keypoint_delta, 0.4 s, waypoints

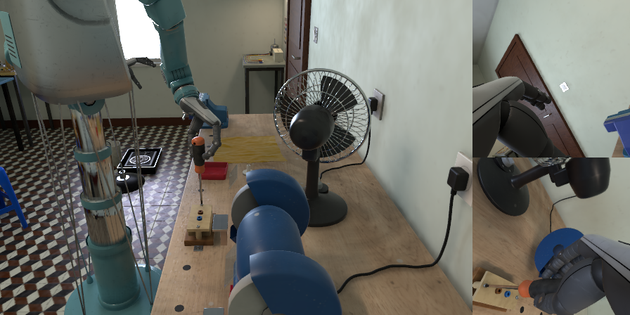R -98 380 887, -20 88 -43, 92 1 -40, 22, tips 14 28 125, 21 63 125, 4 66 125. L -408 354 1715, 70 67 25, -50 71 -49, 96, tips 15 12 123, 21 -106 124, 4 -106 125. Base. Camera 577, -1 41 91, 100 2 0

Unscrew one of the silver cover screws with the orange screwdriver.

R474502505556500474532500506t504520494i499487496m500494498 L500500500 B500500500
